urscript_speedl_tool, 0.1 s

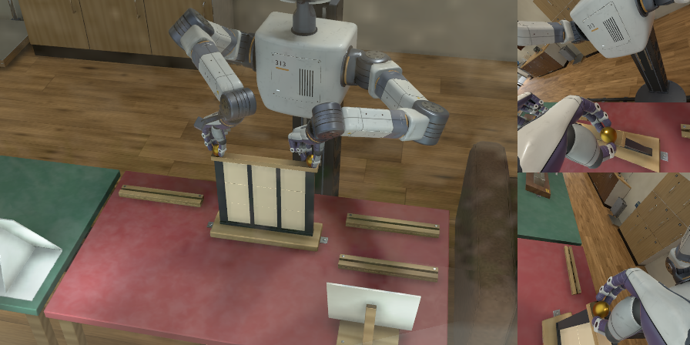R -154 1119 1449, 0 100 0, -57 0 83, 24, tips 14 26 124, 24 65 126, 5 65 125, -10 43 56, -22 41 51. L 97 1119 1391, 0 100 0, 44 0 -90, 24, tips 16 -27 125, 24 -67 125, 6 -66 125, -11 -43 56, -22 -42 51. Base. Camera 1419, -2 64 77, 100 4 0

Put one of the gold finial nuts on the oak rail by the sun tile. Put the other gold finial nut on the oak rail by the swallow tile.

speedl(in_tool([0.003, -0.003, 0.000, -0.01, 0.01, -0.90]), a=5) # right
rq_move(183) # right
set_thumb([0.000, 0.000, 0.000]) # right
set_index([0.000, 0.000, 0.000]) # right
set_middle([0.000, 0.000, 0.000]) # right
set_ring([0.000, 0.000, 0.000]) # right
set_little([0.000, 0.000, 0.000]) # right
speedl(in_tool([0.000, 0.000, 0.000, 0.02, -0.05, -1.97]), a=5) # left
rq_move(182) # left
set_thumb([0.000, 0.000, 0.000]) # left
set_index([-0.001, 0.010, 0.002]) # left
set_middle([0.000, 0.000, 0.000]) # left
set_ring([0.000, 0.000, 0.000]) # left
set_little([0.000, 0.000, 0.000]) # left
set_base([0.000, 0.000, 0.00])
